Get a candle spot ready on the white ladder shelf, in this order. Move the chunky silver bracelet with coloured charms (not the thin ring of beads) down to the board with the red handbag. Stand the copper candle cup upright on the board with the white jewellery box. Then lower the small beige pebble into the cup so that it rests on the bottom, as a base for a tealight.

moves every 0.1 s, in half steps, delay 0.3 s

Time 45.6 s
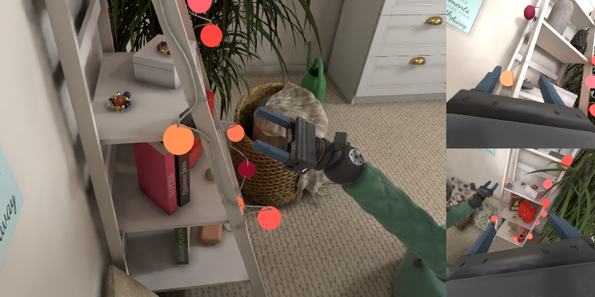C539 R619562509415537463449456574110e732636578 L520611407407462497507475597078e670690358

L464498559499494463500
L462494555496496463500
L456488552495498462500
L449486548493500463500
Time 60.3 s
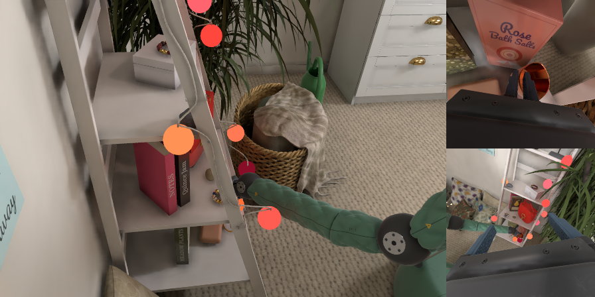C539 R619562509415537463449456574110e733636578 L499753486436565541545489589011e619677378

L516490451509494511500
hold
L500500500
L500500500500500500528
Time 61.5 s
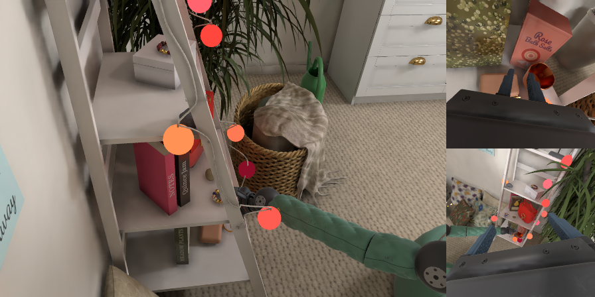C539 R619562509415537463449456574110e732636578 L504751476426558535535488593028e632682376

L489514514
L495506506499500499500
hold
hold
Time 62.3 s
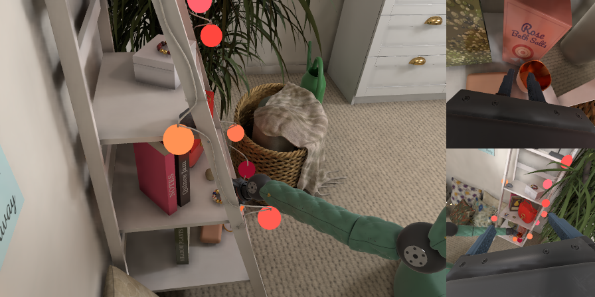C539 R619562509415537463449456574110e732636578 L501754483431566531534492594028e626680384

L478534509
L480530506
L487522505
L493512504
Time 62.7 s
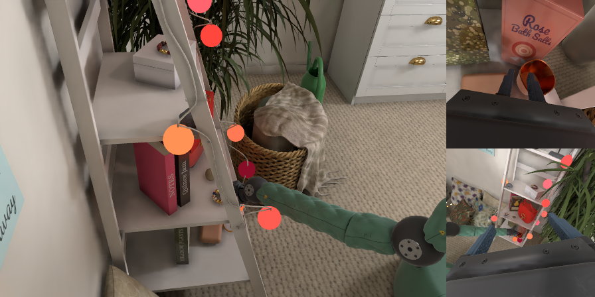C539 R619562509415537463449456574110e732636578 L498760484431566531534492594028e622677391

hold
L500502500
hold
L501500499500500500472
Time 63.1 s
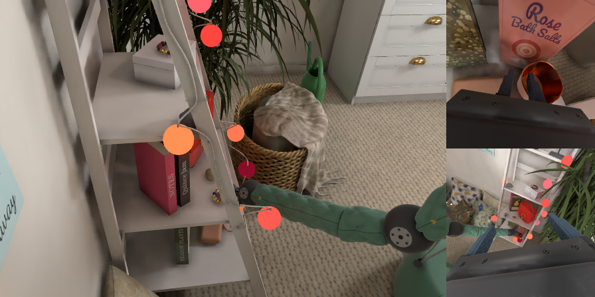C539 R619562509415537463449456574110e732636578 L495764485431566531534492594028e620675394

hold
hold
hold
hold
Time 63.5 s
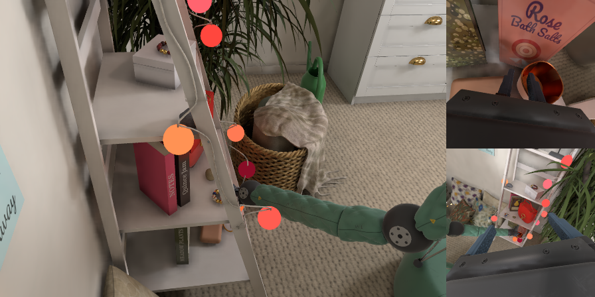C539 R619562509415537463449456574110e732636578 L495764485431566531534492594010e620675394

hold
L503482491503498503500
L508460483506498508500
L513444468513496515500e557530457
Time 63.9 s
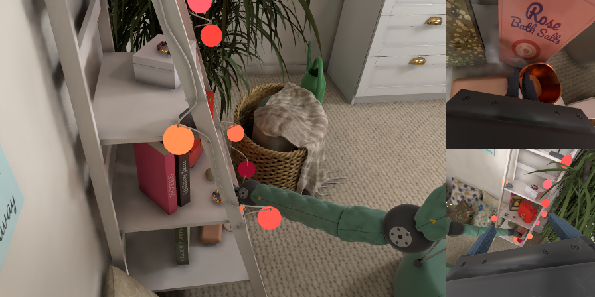C539 R619562509415537463449456574110e732636578 L495764485431566531534492594008e620675394

L519438457519496523500
L525436447522496526500
L534432441523498528500
L548430446518506522500
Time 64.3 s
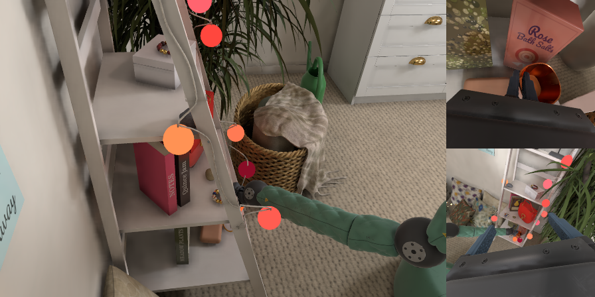C539 R619562509415537463449456574110e733636578 L498753479425556534533488594008e631681384

L564428456509512517500
L568422471502516507500
L566420485494518500500e478480369
L559410490491518495500e454468374
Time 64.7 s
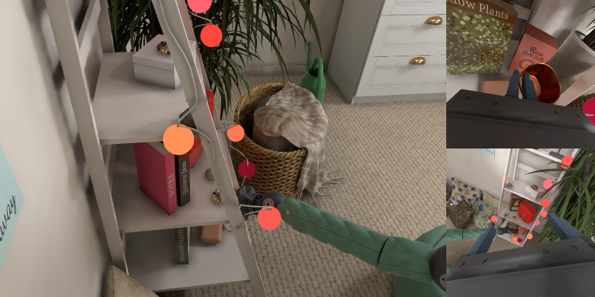C539 R619562509415537463449456574110e732636578 L508738468418540542538482591008e647687367

L548404493491516495500e443462394
L532400495494514495500e437458413
L522396494494512495500e436456426
L511394491494508495500e436454440
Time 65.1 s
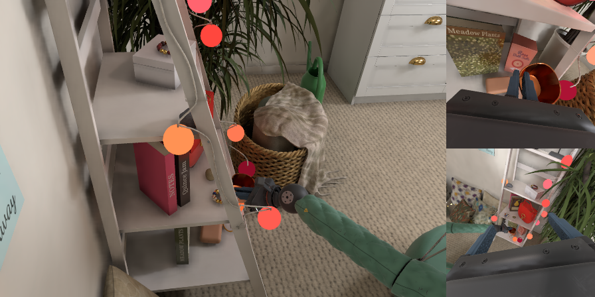C539 R619562509415537463449456574110e733636578 L521719466425543549548486586008e641681342

L502390486496506496500e433452448
L495392487496506496500e435454458
L490392488496504496500e437456468
L487394485497502497500e441456475
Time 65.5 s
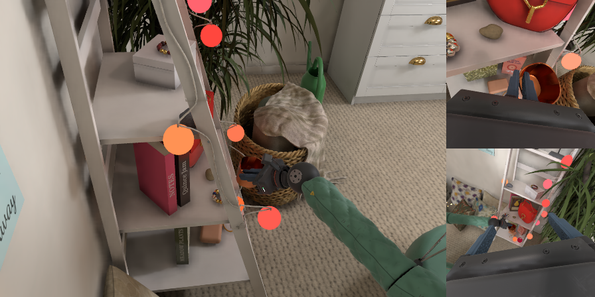C539 R619562509415537463449456574110e732636578 L524697463429548552553488584008e628672328

L483394484497500497500e443456479
L481396482497500497500e446458485
L481394482497498497500e447460489
L481396482497496497500e449462493
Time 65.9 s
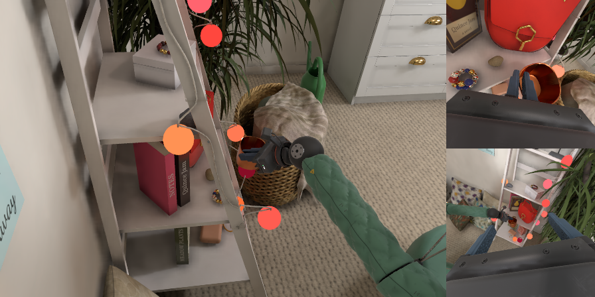C539 R619562509415537463449456574110e733636578 L521674460432552552554489583008e615663321

L481392482e449462499
L481396482500496497500e453464500
L481396479500494497500e453464506
L481392479499494499500e454464508
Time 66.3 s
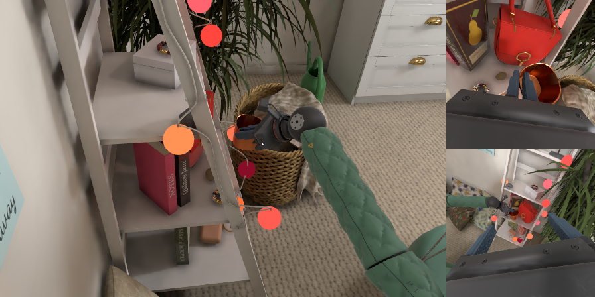C539 R619562509415537463449456574110e732636578 L517651456432554549552490584008e604654319

L481396479499492499500e455466513
L478396477499490499500e454464514
L471398473500488497500e454462517
L461406469498486496500e454464520
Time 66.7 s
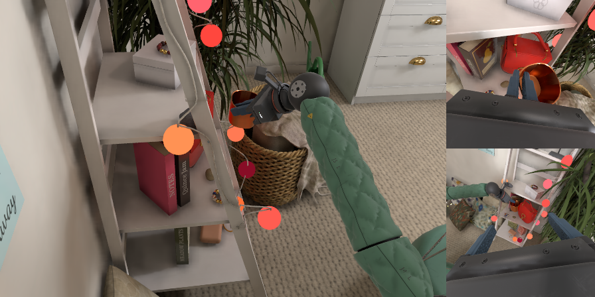C539 R619562509415537463449456574110e732636578 L512629452430556545548489587008e595646320

L452410463497484494500e453462524
L435432458496478493500e457466528
L419452454496474493500e460468528
L417482457496476493500e468476528
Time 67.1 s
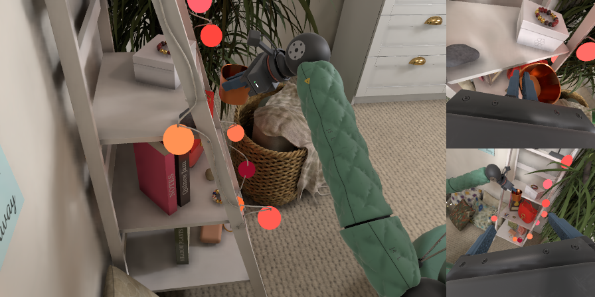C539 R619562509415537463449456574110e732636578 L504609445428559537539489591008e585638323

L424502461496478493500e478486523
L437516471497482494500e486494520
L453526480497486497500e493500516
L469530490499492499500e500506511
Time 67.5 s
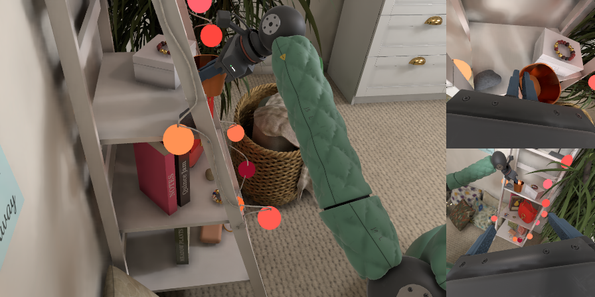C539 R619562509415537463449456574110e732636578 L487603436426564523522491597008e578632328

L483526495
L496516499
hold
hold
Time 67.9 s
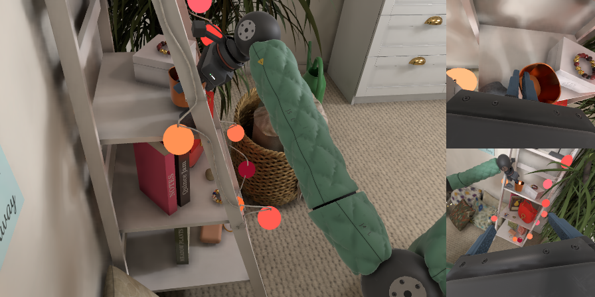C539 R619562509415537463449456574110e732636578 L479609433426566517515492598008e577633330

L503500500500500500500
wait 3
L501500501500500500540
L500500500500500500540
L501500499500500500540
L503500500500500500527
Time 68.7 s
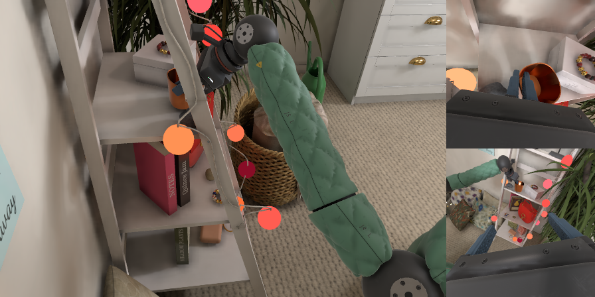C539 R619562509415537463449456574110e732636578 L479609433426565517515491598008e577633330

hold
hold
L503498500
L514486497499500501500
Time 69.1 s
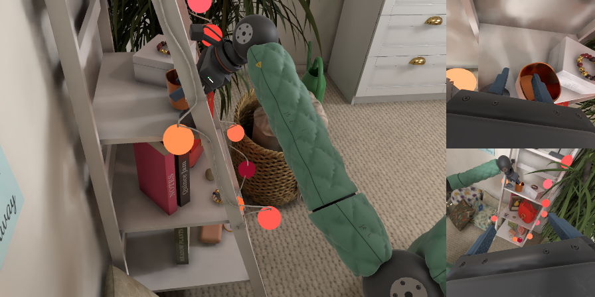C539 R619562508415537463449456574110e732636578 L479609433427566517515491598056e577633330

L532472495
L552456503499506501500
L570446513499510504500e497494494
L577470534497518509500e506504497
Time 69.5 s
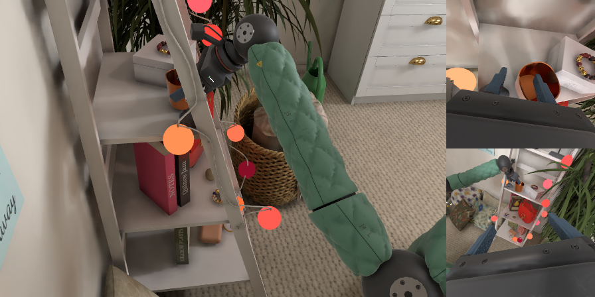C539 R619562509415537463449456574110e732636578 L481607433426565517515492599056e577632329

L581512554495526509500e515516495
L574554556495528506500e525526491
L561580546494524503500e529530486
L548600537493522499500e533532482
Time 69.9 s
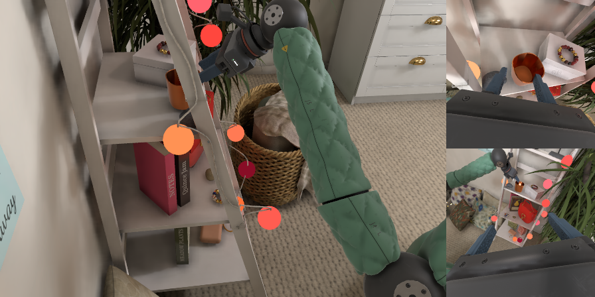C539 R619562509415537463449456574110e733636578 L495600438426563523525495597056e579632327

L536604529494520497500e533528482
L528610523496518496500e533526482
L518612519496518493500e529524484
L508612515496516493500e525520488
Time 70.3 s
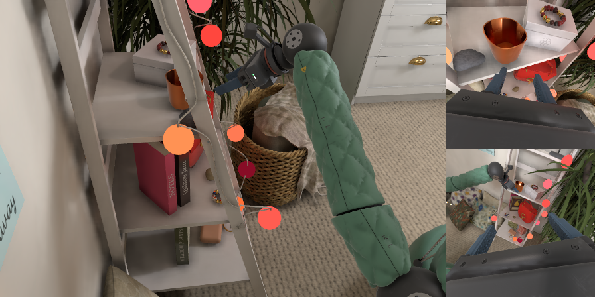C539 R619562509415537463449456574110e732636578 L507618448430563533542500591056e585638323

L500614511496516493500e521516489
L493614507494516492500e518512492
L487614502494514492500e515512495
L484610499494514492500e510510498
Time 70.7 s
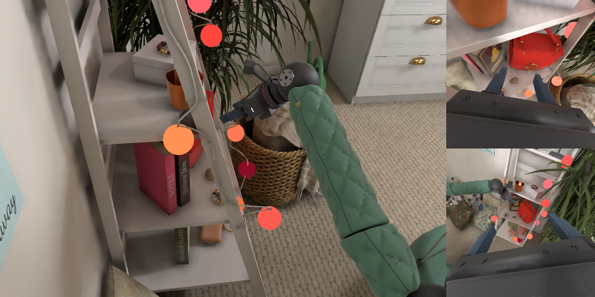C539 R619562509415537463449456574110e732636578 L510642452437567539553501585056e591643320

L484610496494514492500e507508501
L484596499494510492500e503508508
L486582500496508493500e500510514
L485566505497506494500e499512518
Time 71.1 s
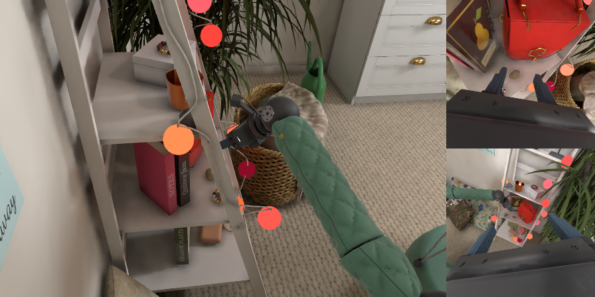C539 R619562509415537463449456574110e733636578 L507666452446573542562501578056e594645319

L486550506
L492530506
hold
hold
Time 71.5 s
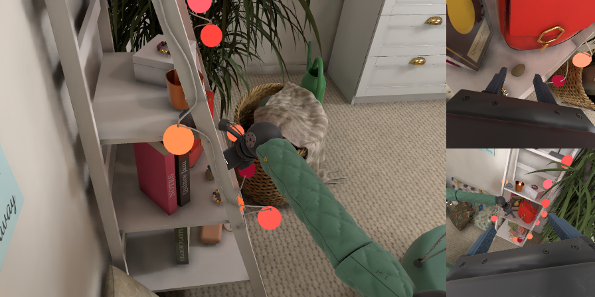C539 R619562509415537463449456574110e732636578 L503683453452577543566500575056e594647322

hold
L495514506
L486530512499502499500
L485536513
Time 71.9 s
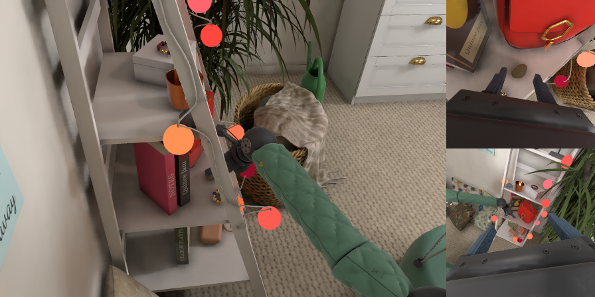C539 R619562508415537463449456574110e732636578 L502685453452577543566500575056e594647323

L485534513e491500521
L489530512e486492515
L490522507e485490510
L496512504e490494507
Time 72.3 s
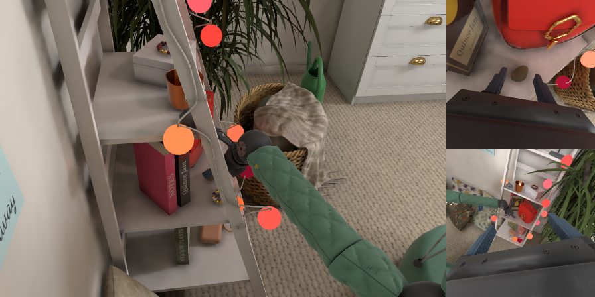C539 R619562509415537463449456574110e732636578 L499692456453577543567500574056e593648327

Le496498504
hold
hold
L500500500500500500460
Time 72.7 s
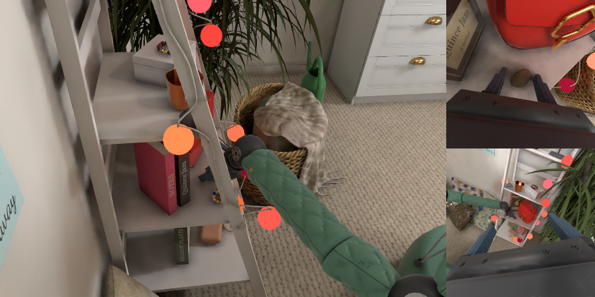C539 R619562509415537463449456574110e733636578 L498696457453577543567500574056e591646328

L500500500500500500460
L501500501500500500460
L503500500500500500460
L501500499499500501490
L501500499500500503490
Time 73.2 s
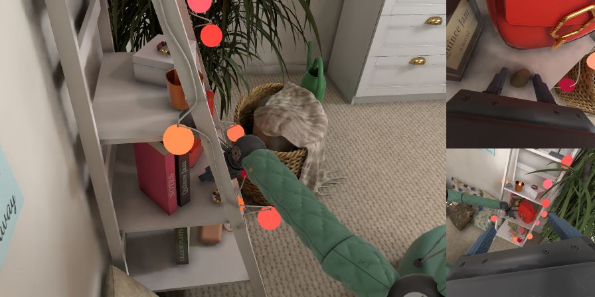C539 R619562509415537463449456574110e733636578 L498696457453577543567500574037e590646328

L500500500501500501490
hold
hold
hold
